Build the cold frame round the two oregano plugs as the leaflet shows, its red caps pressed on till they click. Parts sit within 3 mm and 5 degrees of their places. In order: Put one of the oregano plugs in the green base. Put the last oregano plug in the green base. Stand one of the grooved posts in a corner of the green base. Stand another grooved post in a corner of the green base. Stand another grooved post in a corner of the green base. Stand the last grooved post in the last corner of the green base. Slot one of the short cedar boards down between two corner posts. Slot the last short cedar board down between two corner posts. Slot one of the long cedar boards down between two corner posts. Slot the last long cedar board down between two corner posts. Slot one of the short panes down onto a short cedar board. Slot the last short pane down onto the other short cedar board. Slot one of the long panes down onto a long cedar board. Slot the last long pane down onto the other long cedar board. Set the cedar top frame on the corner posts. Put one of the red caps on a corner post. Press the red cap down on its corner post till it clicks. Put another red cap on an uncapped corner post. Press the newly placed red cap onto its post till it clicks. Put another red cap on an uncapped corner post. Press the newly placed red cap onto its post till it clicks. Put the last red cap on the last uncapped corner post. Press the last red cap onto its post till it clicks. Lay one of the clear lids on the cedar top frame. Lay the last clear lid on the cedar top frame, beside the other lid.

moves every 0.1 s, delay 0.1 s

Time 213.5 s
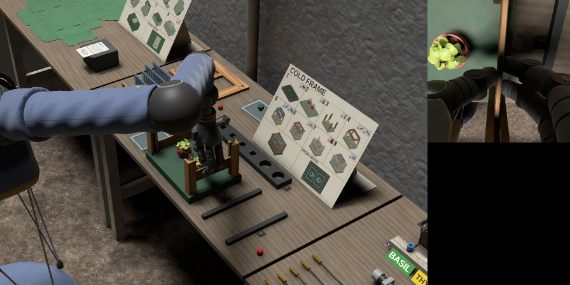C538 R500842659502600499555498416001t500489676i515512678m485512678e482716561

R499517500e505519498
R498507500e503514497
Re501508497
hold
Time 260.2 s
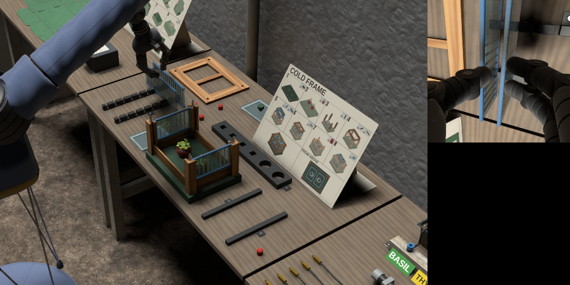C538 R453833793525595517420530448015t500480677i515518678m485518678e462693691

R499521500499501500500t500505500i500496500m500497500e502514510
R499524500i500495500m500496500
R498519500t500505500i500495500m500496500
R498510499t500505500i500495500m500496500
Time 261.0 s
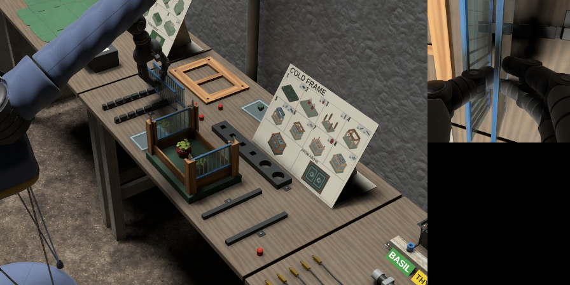C538 R453844792525596516420529448005t500486678i515513679m485513679e463700695

Rt500513494i500491496m500493496
Rm500492497
Ri500490496
hold
R499498500
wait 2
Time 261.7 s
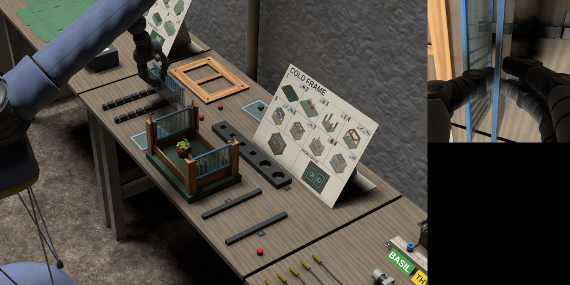C538 R453844792525596515420529448002t500488676i515512678m485512678e463700695

hold
R498487501
R499475501
R500462498e495479488
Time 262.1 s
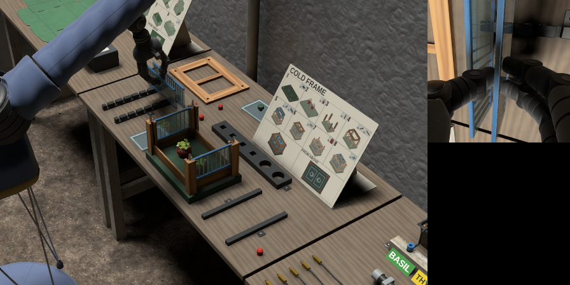C538 R453840793525596516420529448002t500488676i515512678m485512678e463699694

R502454494499500502500e495474482
R506449487498500503500e499472473
R511450478498500503500e504474465
R518460465497500504500e510479457
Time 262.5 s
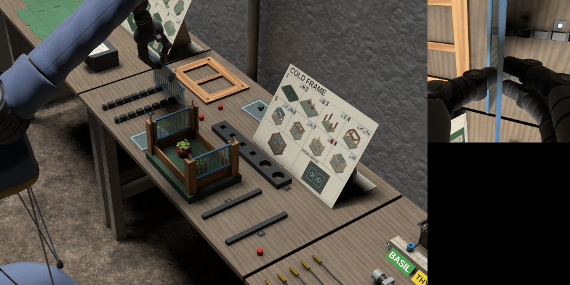C538 R455820788522596514419526448001t500489676i515512678m485513678e461687685

R524471455497500504500t500509496m500491496e515486451
R526480451497500504500e517491449
R527483449497500504500e516493449
R527484449496500504500e514494450
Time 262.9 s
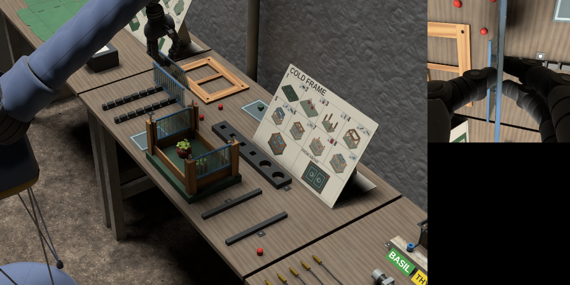C538 R465808768516598511418520447001t500489676i515512678m485513678e466679663

R527483449496500505500e512495451
R527484449496500505500e510496451
R527484449496500504500e507497452
R527485448496500504500e505498453
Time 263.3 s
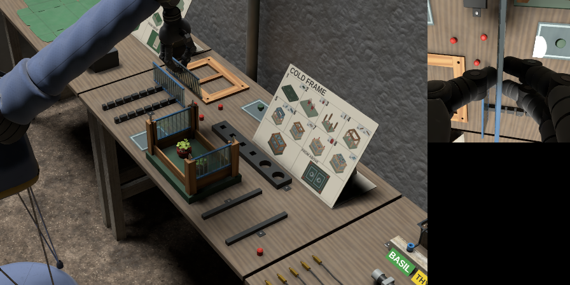C538 R478802746510599507417512446001t500489676i515512678m485513678e471675640

R526484449497500504500e510507452
R527485449496501504500e513514452
R528487448496501504500
R528489448497500503500
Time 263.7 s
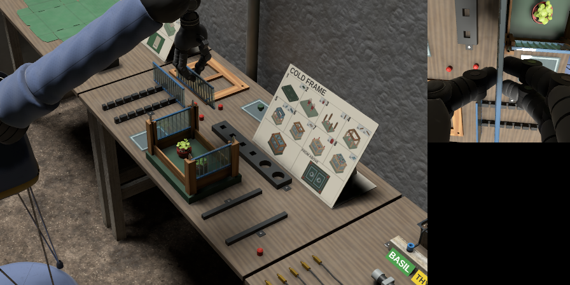C538 R490795723503600503416504446001t500489676i515512678m485513678e475677617

R526491449497500502500e499503461
R523497454497500502500e499504469
R519503463e500506476
R512510477
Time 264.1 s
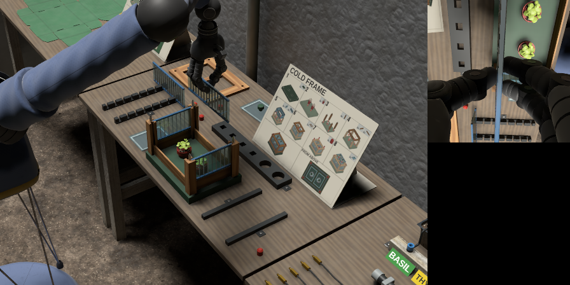C538 R501793701499600501416500445001t500489676i515512678m485513678e475679599

R504511491
R500507499
hold
R498499500
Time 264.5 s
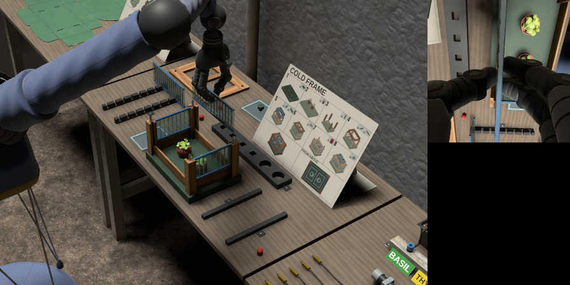C538 R504797697499600500416499445001t500489676i515512678m485513678e476682595

hold
hold
hold
R498505501499501500500
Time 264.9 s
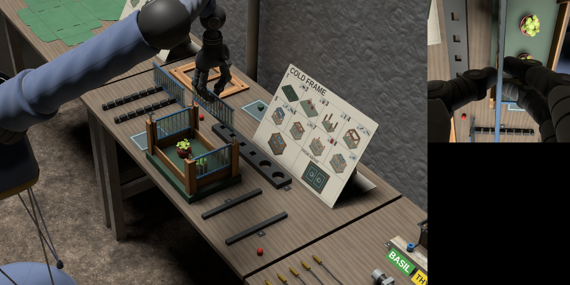C538 R504797697499600500416499446001t500489676i515512678m485513678e476682595

R498511502499502500500
R499515502
R499516501
R498514500
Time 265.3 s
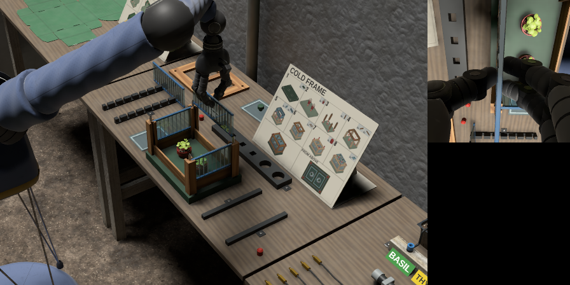C538 R504803697499600499415499447001t500489676i515512678m485513678e478684596

R498513500e511518498
R499519500t500508497m500490496e516526497
R499528500
R499535500
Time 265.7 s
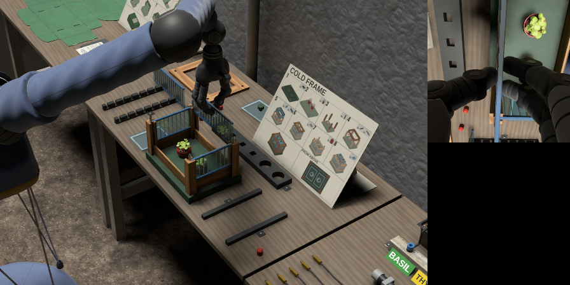C538 R504812697499600499415499447001t500489676i515512678m485512678e482691596

R498537500
R497530500e513527500
R498519500e512528496
R498509500e508519496
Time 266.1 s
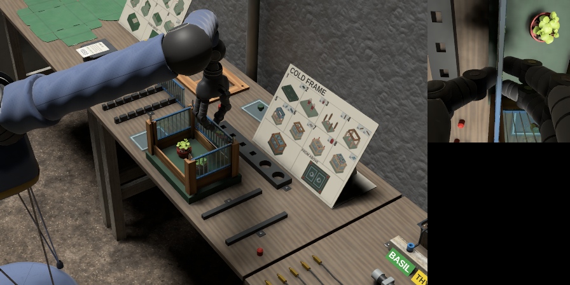C538 R504826697499600498415498447001t500488676i515512678m485512678e488701598

hold
hold
hold
Rt500506498i500493497m500493497
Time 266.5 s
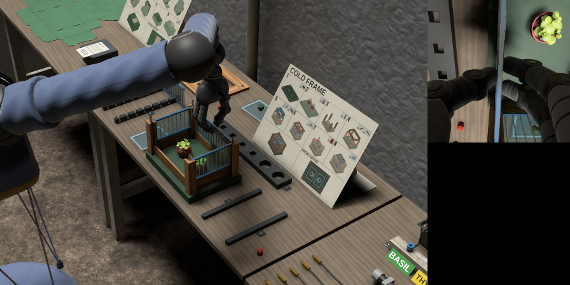C538 R503828697499600499415499447001t500488676i515512678m485512678e489705597

R499498500t500502499i500497499m500498499
R499498500t500499500i500501500m500501500
Rt500498500i500502500m500502500
Rt500497500i500503500m500503500
R499496501t500496500i500504500m500504500
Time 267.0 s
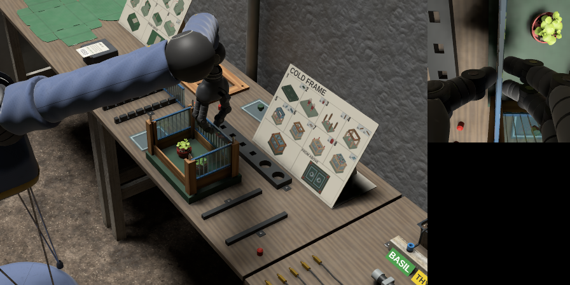C538 R504828697499600499415499447005t500486676i515514678m485514678e489705597

R499486501
R498473501t500497500i500503500m500502500
R496460505t500497500
R493454513e490478507
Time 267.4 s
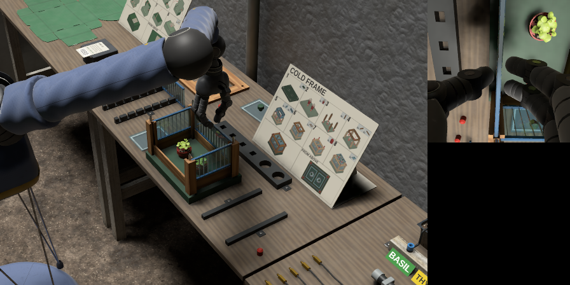C538 R503820698499600499415499447013t500482676i515517678m485518678e488703596

R486467532e494480527
R479486550e500489545
R475501559e504498555
R474507559e503502555
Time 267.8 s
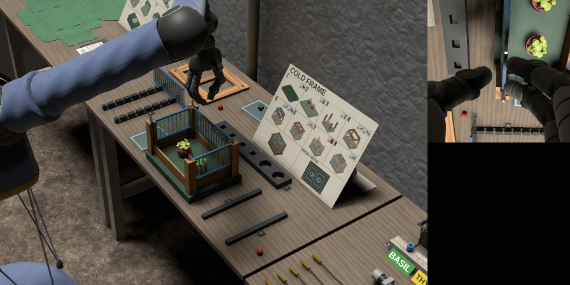C538 R497809714499600499415499447015t500481676i515518678m485518678e485694607

R474508557e502504554
R474507556501499500500e500506553
R474507557e497507554
R474508559e495509555
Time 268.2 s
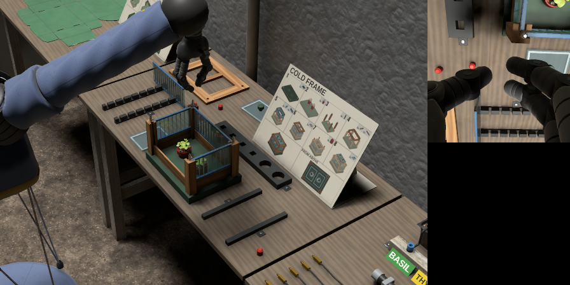C538 R486813739499600498416498446015t500481676i515518678m485518678e485694632

R474509558501500499500e493510555
R474509558e491511554
R474510557e488512554
R475511557e486514554
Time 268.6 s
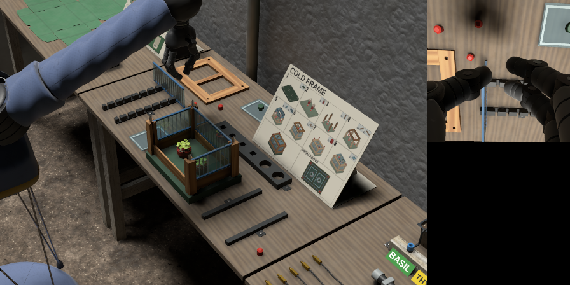C538 R475817765499600499416499446015t500481676i515518678m485518678e481698658

R475513557501499500500e484517554
R475516556e482519553
R478519548e483520546
R483521538502500499500
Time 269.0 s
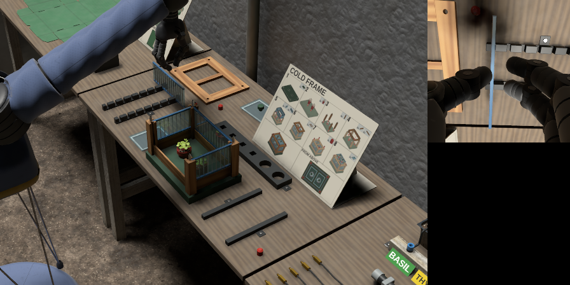C538 R464824790499600498416498446015t500481676i515518678m485518678e473704683

R490520522
R496516508501500499500
R498509501
hold
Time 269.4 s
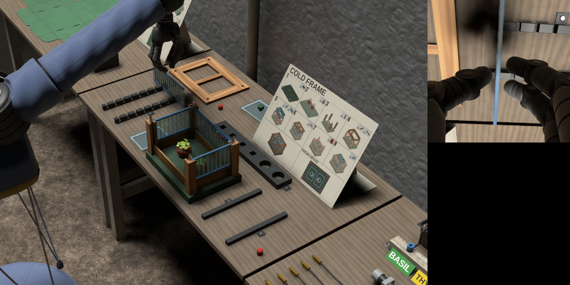C538 R461833798500600499416499445015t500481676i515518678m485518678e469711694

hold
R499510500
R499522499501499500500t500503500i500495500m500496500
R499525499t500504500
